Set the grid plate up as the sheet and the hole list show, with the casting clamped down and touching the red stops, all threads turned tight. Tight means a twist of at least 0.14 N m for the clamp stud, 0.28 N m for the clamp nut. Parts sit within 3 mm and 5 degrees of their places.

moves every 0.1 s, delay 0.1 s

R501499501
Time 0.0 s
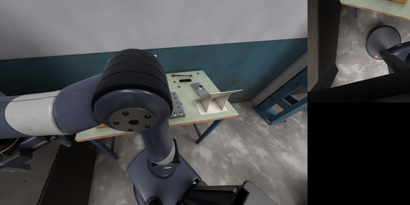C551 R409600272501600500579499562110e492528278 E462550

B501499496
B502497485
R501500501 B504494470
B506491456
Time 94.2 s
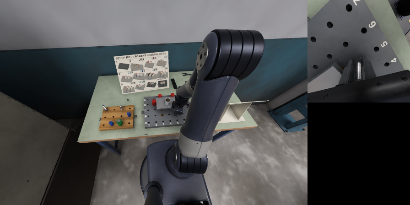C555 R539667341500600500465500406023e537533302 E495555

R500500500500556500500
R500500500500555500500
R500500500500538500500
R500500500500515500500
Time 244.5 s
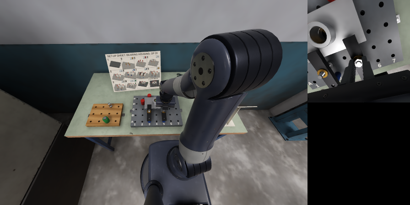C556 R516654338500600499599500484018e530528288 E499555

R500499500500555500500
R500499500500554500500
R500499500500554500500
R500499500500555500500
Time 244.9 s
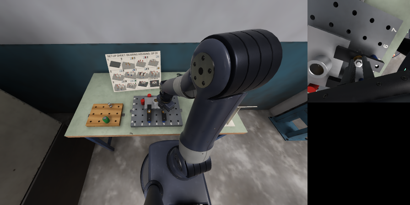C556 R516654338500600499555499416018e530528288 E499555

R500499500500555500500
R500499500500553500500
R500499500500545500500
R500499500500536500500
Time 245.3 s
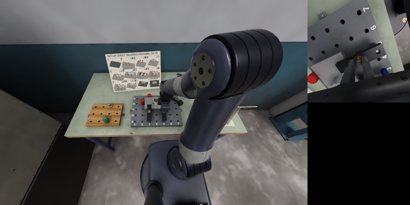C556 R516654338500600499477499403018e530528288 E499555

R500500500500532500500
R500500500500529500500
R500500500500519500500
hold
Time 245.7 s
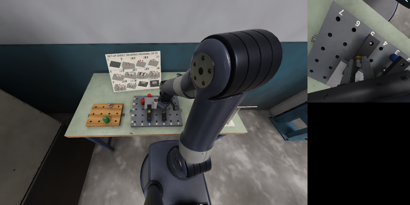C556 R516654338500600499435499424018e530528288 E499555

hold
R500500499500501500520
hold
R501500499500501500500
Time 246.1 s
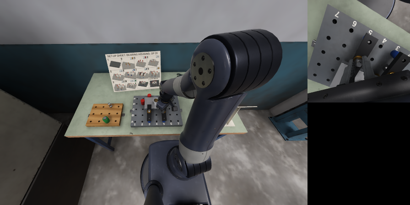C556 R516654338500600499430500428024e530528288 E499555

R501499500
R501497500
R501489501
R503481504500497500500
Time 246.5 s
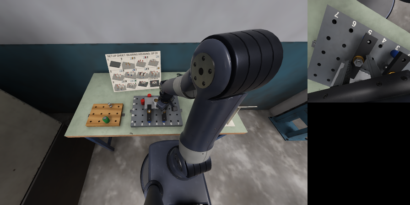C556 R516654338500600499430500429038e530528288 E499555

R508482515500488500500
R514490527500479500500
R519500537500472500500
R522507543500467500500
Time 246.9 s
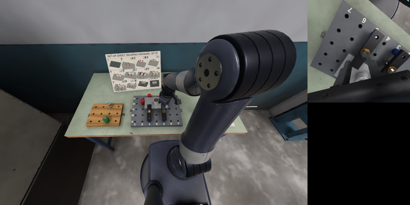C556 R519647345500600499443499418038e531528287 E499555

R522510544500466500500
R522511544500466500500
R522511544500467500500
R523512545501466500500
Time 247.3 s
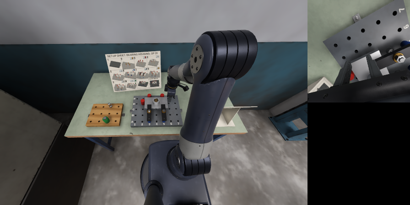C556 R529651364500600499490499401038e533534303 E499555

R523511545501465500500
R522510543501466499500
R522511543501466500500
R522511544500465500500
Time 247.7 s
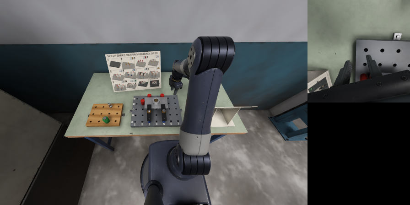C556 R538656383500600499540499408038e537543318 E499555

R522511543500467500500
R522511545501466500500
R522511544501466500500
R521510543501466500500
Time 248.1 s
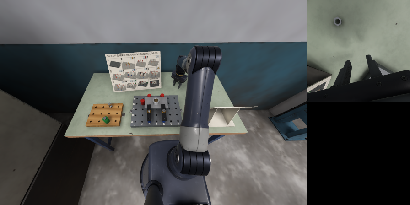C556 R548662403500600499580499441038e542557333 E499555

R520511540501468500500
R517512534501472500500
R512513524500480499500
R507512514500488499500
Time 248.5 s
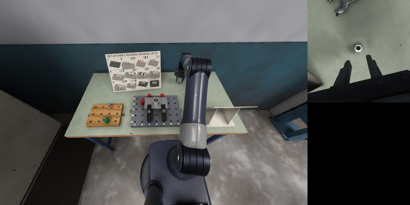C556 R557667421500600499599500484038e547575344 E499555

R503507506501494500500
hold
hold
hold
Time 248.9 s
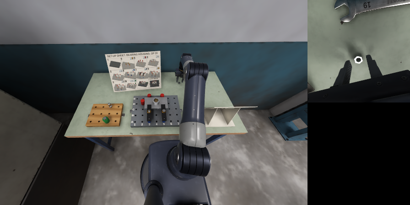C556 R559671425500600499600500496038e548581347 E499555

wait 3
R499498499
hold
R500499499
hold
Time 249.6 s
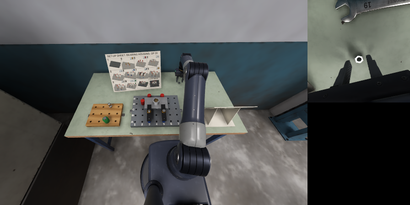C556 R558671425500600499600500496038e547581347 E499555

hold
R500504499500501500500
R500509498
R500511498500501500500
R500509499
R500505499
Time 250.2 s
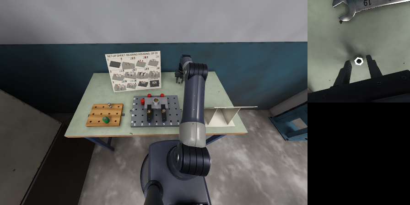C556 R558674424500600499600500494038e548582347 E499555

hold
hold
R500499499500500500462
hold
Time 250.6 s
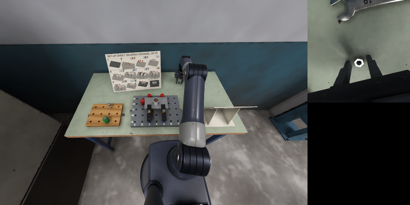C556 R558675424500600499600500494038e548583347 E499555

hold
hold
hold
hold
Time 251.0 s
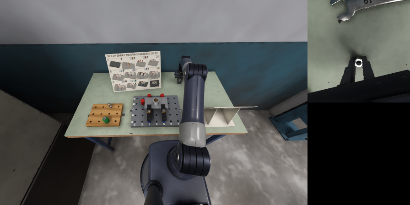C556 R558675424500600499600500494018e548583347 E499555

R500497499
R498488496500497500500
R494478490500491500500
R485474479500482500500
R476477468500474500500
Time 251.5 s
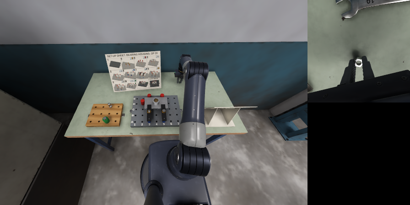C556 R557671422500600499600500501018e547578345 E499555

R471481462500470500500
R470485460500469500500
R470486459499469500500
R469486459499469500500
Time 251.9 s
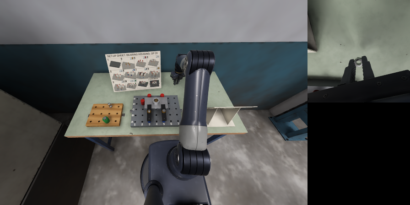C556 R545662408501600500591499542018e541560335 E499555

R470487460499469500500
R471487460499469500500
R471486460500470501500
R470486460500470501500
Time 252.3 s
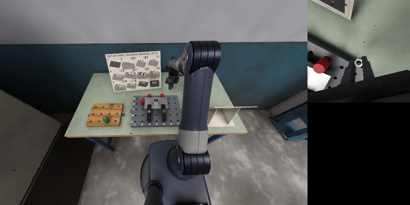C556 R532657390501600500561500579018e534546322 E499555

R470487459499469500500
R470487459499469500500
R470486459499469500500
R471486460500469500500
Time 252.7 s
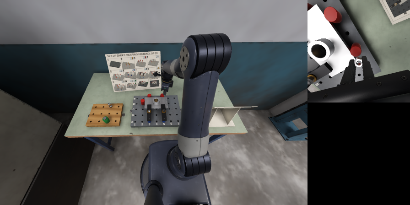C556 R518651372501600500518500598018e529537308 E499555

R470487459500469501500
R470487460499469501500
R470488460499469500500
R470491459499469500500
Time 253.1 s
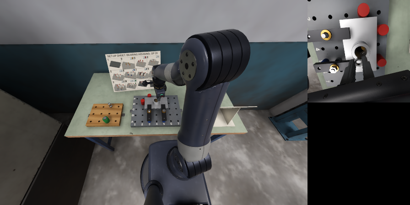C556 R505645355500600500471500596018e526531294 E499555

R473500463499472501500
R477508469499475501500
R486514481500485500500
R494516492500494500500
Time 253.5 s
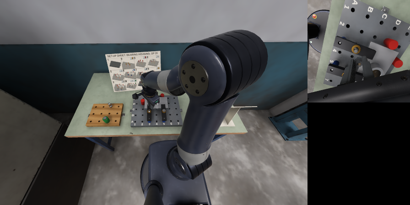C556 R493645339501600499433501574018e524528286 E499555

R499511498
hold
hold
hold
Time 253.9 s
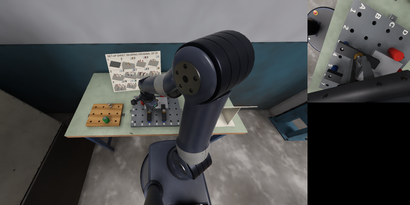C556 R491649337501600499429501571018e522529287 E499555

hold
hold
R501500501
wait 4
R501501500
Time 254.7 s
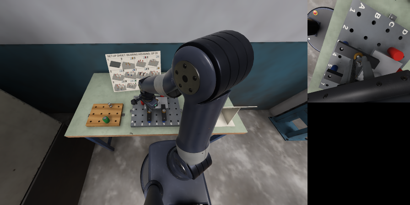C556 R491649337501600499429501571018e522529288 E499555

R501503500
R501504499
R501505499
R501505500
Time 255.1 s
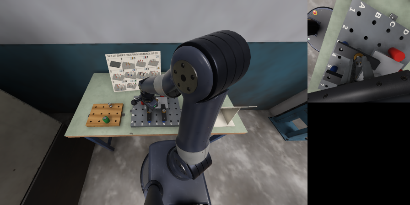C556 R491651337501600499429501571018e521530289 E499555

R501503500
hold
hold
R501501500500523500500
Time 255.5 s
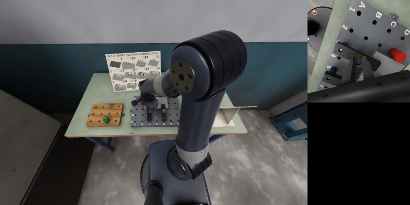C556 R491652337500600500429501571018e521530289 E499555

R501501500500547500500
R501501500500556500500
R501501500500555500500
R501501500500555500500
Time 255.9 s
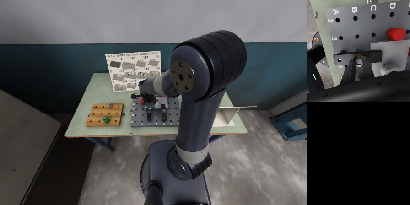C556 R491652337500600500487501599018e521530290 E499555

R501501500500557500500
R501501500500556500500
R501501500500555500500
R501501500500557500500
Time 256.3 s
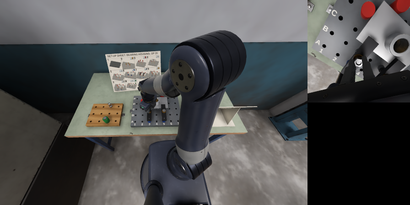C556 R491652337501600499566500576018e520530290 E499555

R501501500500557500500
R501501500500557500500
R501501500500556500500
R501501500500556500500
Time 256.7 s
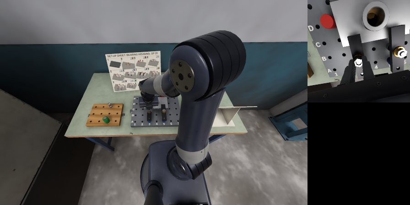C556 R491652337500600499600500501018e520530290 E499555

R501501500500557500500
R501501500500557500500
R501501500500557500500
R501501500500556500500
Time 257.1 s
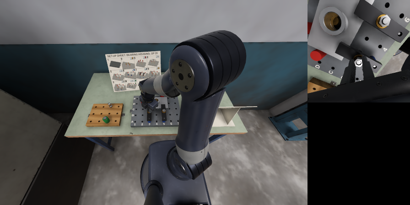C556 R491652337500600499566499425018e521530290 E499555

R501501500500555499500
R501501500500556499500
R501501500500557500500
R501501500500556500500
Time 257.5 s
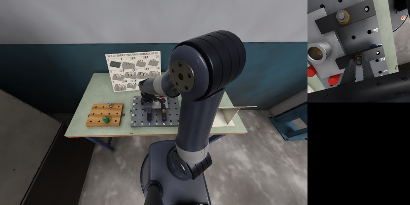C556 R491652337500600499489499401018e520530290 E499555

R501501500500552500500
R501501500500534500500
hold
hold
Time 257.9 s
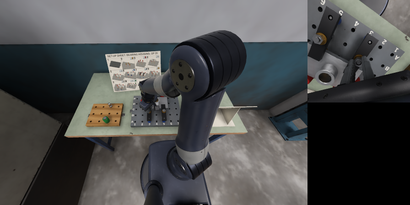C556 R491652337500600499434499425018e521530290 E499555

hold
R501500500
hold
hold
hold
R501500500500500500511
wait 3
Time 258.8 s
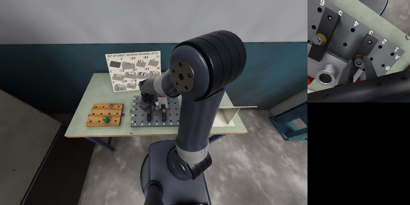C556 R491652337500600499434499425029e521530290 E499555

R501499499500491500500
R501500499500469500500
R501500500500451500500
R500500500500444500500
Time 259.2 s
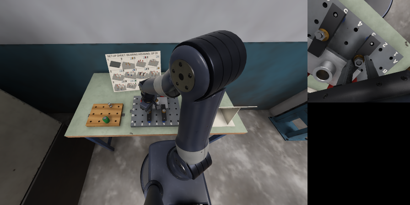C556 R491652337500600499452499412029e521530290 E499555

R500500500500443500500
R501500499500443500500
R501499499500443500500
R501499500500443500500
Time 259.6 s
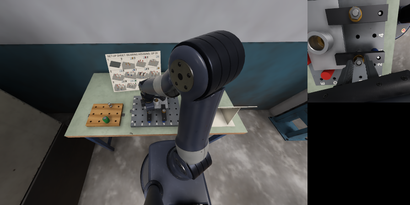C556 R491653337501600499535499406029e520530290 E499555

R501500500500441500500
R501500500500443500500
R501500499499442500500
R501499500499442500500
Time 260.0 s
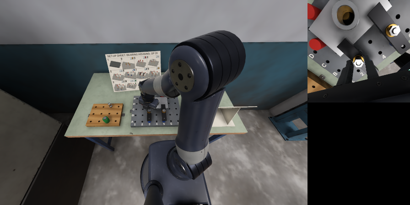C556 R491653337501600500594499466029e520530290 E499555

R501499500500443501500
R501500500500442501500
R501500499500442500500
R500500500500442500500
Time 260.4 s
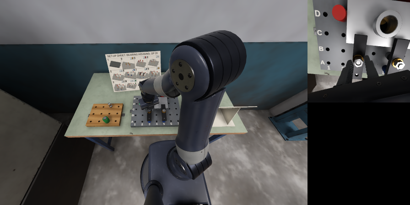C556 R492653337500600499587500550029e521530290 E499555

R500499500500442500500
R501499500500442500500
R501499499500442500500
R501500499500442500500
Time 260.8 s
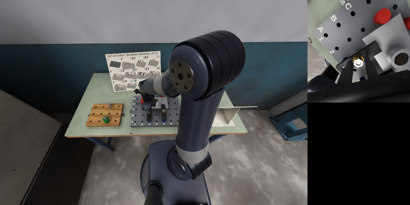C556 R491653337500600499518501598029e520530290 E499555

R501500500500442500500
R501500500500442501500
R501500500500442501500
R501499499500443500500
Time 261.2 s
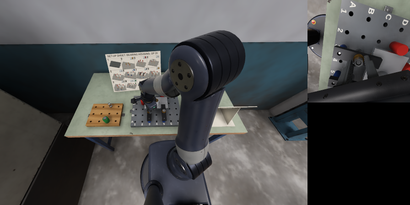C556 R491653337500600499435501576029e520530290 E499555

R501499499500451500500
R500500500500474500500
hold
hold
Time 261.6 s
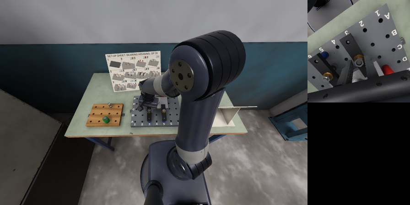C556 R491653337500600499402501520029e520530290 E499555

hold
R501499499501500501471
hold
R501499500500500500500
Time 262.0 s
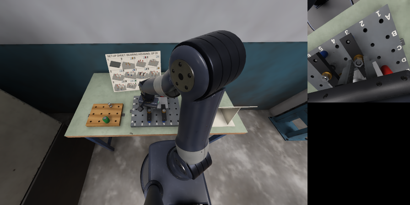C556 R491653337500600500402500520021e520530290 E499555

hold
R501500500500509500500
R501500500500529500500
R501500500500546500500
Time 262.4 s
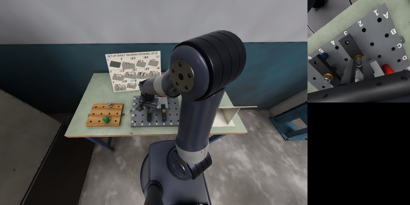C556 R491653337500600500405500530018e521530290 E499555

R501500500500553500500
R501500500500553500500
R501500500500553500500
R501500500500553500500
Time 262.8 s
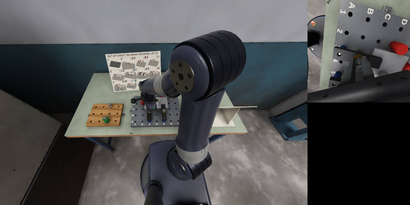C556 R491653337500600500454500589018e521530290 E499555

R501500500500553500500
R501500500500554500500
R502500500499554500500
R502500500499553500500
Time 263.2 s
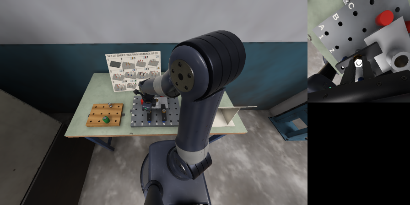C556 R491653337500600500533500595018e520530290 E499555

R501500500500553500500
R501500499500553500500
R501500499500554500500
R501500499500553500500
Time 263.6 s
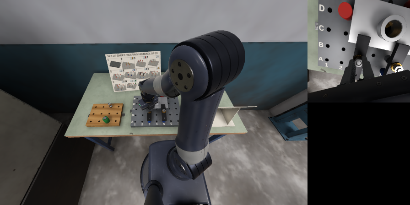C556 R491653337500600499591500541018e520530290 E499555

R501500499500552500500
R501500499500554500500
R501500499499554500500
R501500499499552500500
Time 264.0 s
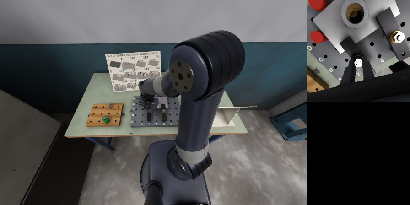C556 R491653337500600499593499463018e520530290 E499555

R501500499500552500500
R501500499500553500500
R501500500500554500500
R501500500500554500500
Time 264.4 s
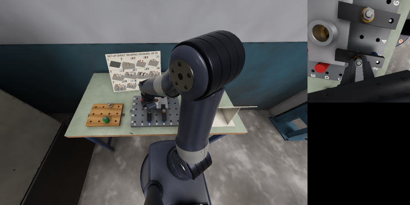C556 R491653337500600499538499408018e520530290 E499555

R501500500500553500500
R501500500500554500500
R501500500500553500500
R501500500500545500500
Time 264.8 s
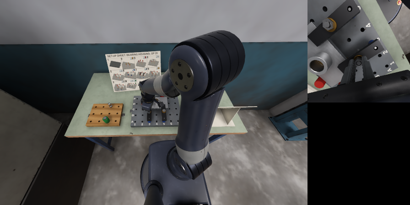C556 R491653337500600499459499409018e520530290 E499555

R501500500500524500500
hold
hold
R501500500500500500511
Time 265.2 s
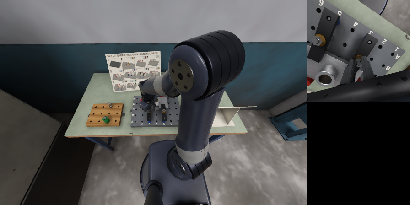C556 R491653337500600499433499426018e520530290 E499555

hold
hold
hold
R501499499500498500500
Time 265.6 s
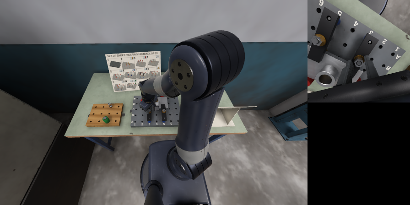C556 R491653337500600499433499426029e520530290 E499555

R501499499500480500500
R500499500500458500500
R500500500500446500500
R501500500500442500500
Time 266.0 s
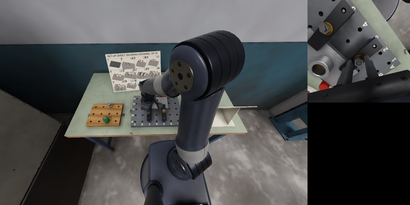C556 R491653337500600499469499405029e520530290 E499555

R501499499500442500500
R501499499500442500500
R501500499500442501500
R501500500499442501500
